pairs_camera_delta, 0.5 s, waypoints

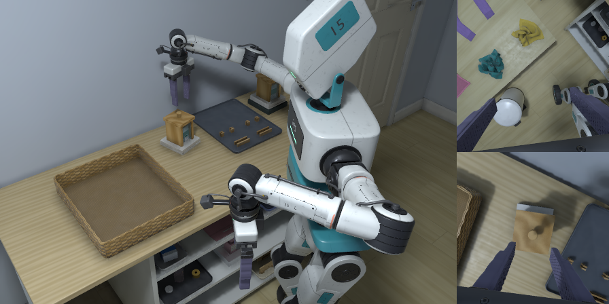R -192 -215 1880, -2 80 60, 59 -48 65, 60. L 33 269 1143, -2 80 60, -8 -60 79, 128. Base. Camera 1196, 2 -80 -60

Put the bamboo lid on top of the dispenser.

R: position x=+29 y=-8 z=-23 rotation rx=+0.0 ry=+0.2 rz=-0.1 grip=+10 | L: position x=+0 y=+0 z=+0 | base forward=+0 left=+0 turn_left=+0.0
